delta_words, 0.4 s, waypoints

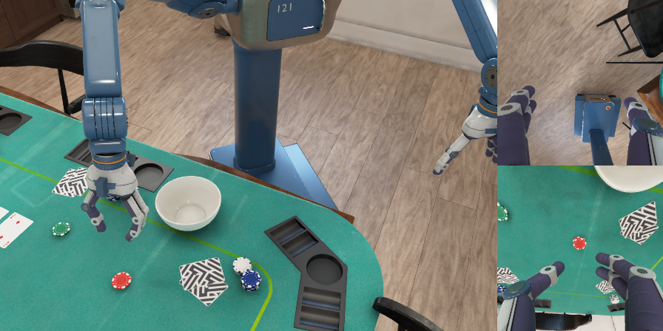R -254 726 567, -5 97 -25, 98 0 -21, 46, tips 0 -32 146, 12 31 147, -12 31 147. L 499 728 762, 0 100 0, -94 0 -33, 126, tips 0 75 145, 12 -74 147, -12 -74 147. Camera 867, 0 70 72, 100 -1 0

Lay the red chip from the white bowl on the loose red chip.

done
